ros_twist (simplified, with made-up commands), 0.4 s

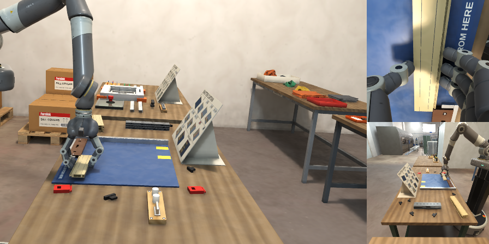R 374 -327 25, -3 -5 -100, -94 35 1, 46, tips 0 -36 176, 30 34 178, 0 34 178, -30 33 178. Base. Camera 44 -1709 541, 46 86 -23, 89 -46 9

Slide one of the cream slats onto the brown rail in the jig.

twist: {linear: {x: 0.003, y: 0.005, z: 0.000}, angular: {x: 0.00, y: 0.00, z: 0.00}}
gripper: {position: 0.031}
thumb: {thumb_x: 0.000, thumb_y: -0.004, thumb_z: 0.001}
index: {index_x: 0.000, index_y: 0.003, index_z: 0.002}
middle: {middle_x: 0.000, middle_y: 0.000, middle_z: 0.000}
ring: {ring_x: 0.000, ring_y: 0.005, ring_z: 0.002}
cmd_vel: {linear: {x: 0.000, y: 0.000}, angular: {z: 0.000}}
